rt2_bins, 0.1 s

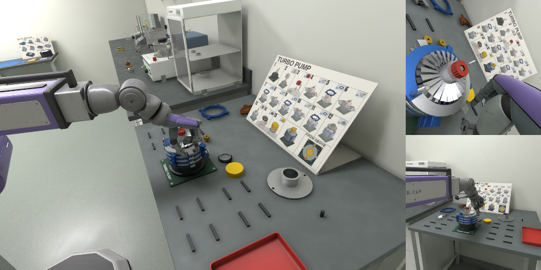R 625 -272 122, -3 -33 -94, 100 2 -4, 12, tips 16 26 122, 15 70 123, 6 35 83, -9 30 75, -18 32 66. Base. Camera 401 -760 516, 41 73 -54, 83 -54 -11

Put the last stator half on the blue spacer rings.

0 128 128 142 128 128 128 224 128 128 128 128 128 128 128 128 130 128 128 129 128 128 128 128 128 128
